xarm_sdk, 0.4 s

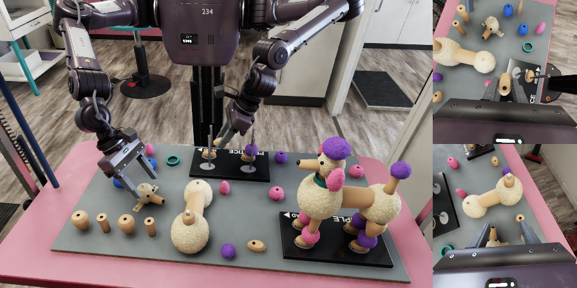R 673 -76 157, 16 50 -85, 95 -32 0, 62. L 503 111 181, 7 -46 -88, -99 -15 0, 29. Base. Camera 1154 152 703, -77 -7 -63, -9 100 0
right.set_servo_cartesian([672.5, -76.3, 156.9, -179.7, -31.5, 71.3])
right.set_gripper_position(483)
left.set_servo_cartesian([503.1, 110.6, 180.8, -179.8, -28.0, -81.7])
left.set_gripper_position(226)
base.move(0.0, 0.0, 0.0)

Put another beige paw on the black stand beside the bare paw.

right.set_servo_cartesian([726.4, -126.8, 112.0, -180.3, -31.9, 70.0])
left.set_servo_cartesian([480.9, 96.7, 195.0, -180.0, -28.3, -90.4])
left.set_gripper_position(118)
base.move(0.0, -0.1, 0.0)
